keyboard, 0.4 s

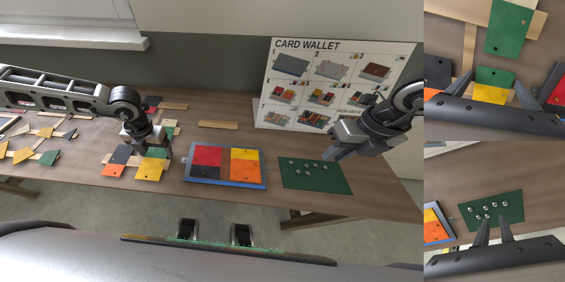R 335 341 194, 0 100 0, 99 0 -11, 21. L -192 415 251, 0 100 0, 99 0 -11, 91. Base. Head 5 54. Camera 433, 0 81 59, 100 0 0

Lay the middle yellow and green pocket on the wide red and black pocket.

L> x16
